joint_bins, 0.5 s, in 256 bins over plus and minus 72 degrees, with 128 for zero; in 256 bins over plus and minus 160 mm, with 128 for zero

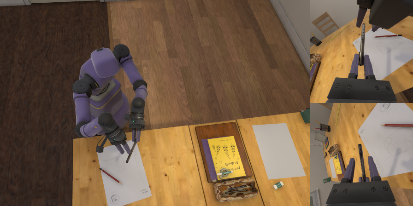R joints 110 46 -35 90 45 -107 -91, 534 -295 147, 74 -21 -64, -67 -36 -65, 32. L joints 94 -18 -37 70 37 -58 152, 530 -214 110, 55 -79 -26, -77 -36 -52, 13. Torso joints 30. Camera 729 -443 1140, -21 39 -90, 80 60 7

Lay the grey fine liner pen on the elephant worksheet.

125 127 126 121 125 137 125 120 128 128 128 128 128 128 128 0 128
